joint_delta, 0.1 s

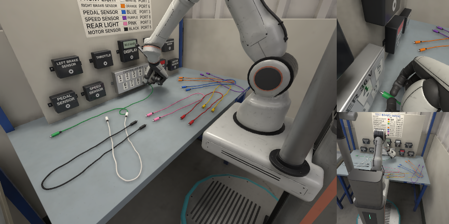R joints -1 29 106 -60 38 131, 715 -70 34, 42 22 -88, 3 -97 -23, 0, tips 26 51 155, 27 77 157, 9 65 88, -14 61 78, -32 60 71. Torso joints 488. Base. Camera -22 587 422, 57 -64 -52, -76 -65 -2

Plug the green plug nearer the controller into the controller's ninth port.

R500502497502501497500t503510495i501492495m500500501r500500500l501500501 B500500500
